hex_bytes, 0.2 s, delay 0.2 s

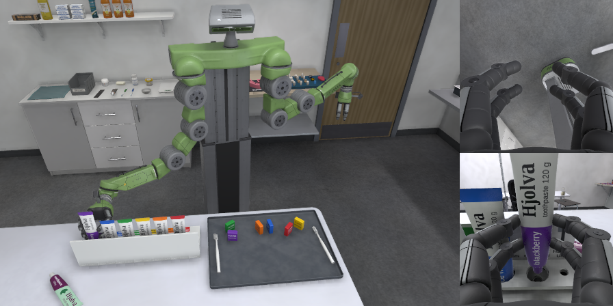R -509 873 817, 8 0 -100, -100 0 -8, 36, tips 19 -26 146, 18 26 146, -18 25 146, -18 -24 146. L 611 818 1621, 0 100 0, -26 0 -96, 40, tips 18 28 147, 18 -28 147, -18 -28 146, -18 28 147. Base. Camera 1005, -1 55 84, 100 1 0

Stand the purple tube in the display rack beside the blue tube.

7258097FF8117EB802D4E800800800800800800800800800800800800800800800800800800AEC800800800800800800800800800800800800800800800
